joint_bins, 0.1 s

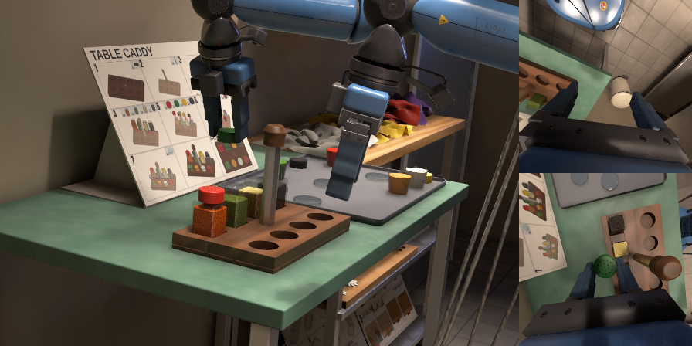R joints -30 28 66 -14 -106 -52, 522 -24 166, -5 -30 -95, -98 18 0, 39. L joints 6 -33 134 0 -91 1, 267 238 174, 17 3 -98, -12 99 0, 94. Torso joints 830. Base. Camera 46 1284 422, 30 -93 -23, -94 -32 8

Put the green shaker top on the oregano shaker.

122 128 122 130 132 135 90 127 128 128 128 128 129 255 128 128 128 128
